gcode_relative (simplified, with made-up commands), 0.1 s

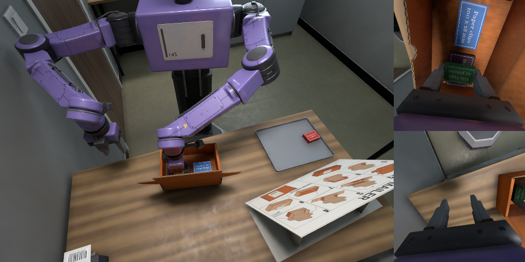R 477 -273 976, 0 0 -100, -9 100 0, 50. L 513 -56 873, 0 0 -100, 100 7 0, 64. Base. Camera 839 37 1579, -57 -2 -82, 3 100 -5

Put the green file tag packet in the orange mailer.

T2 G91 G1 X-0.5 Y-0.6 Z1.5 A0.0 B0.0 C0.0 S76.5
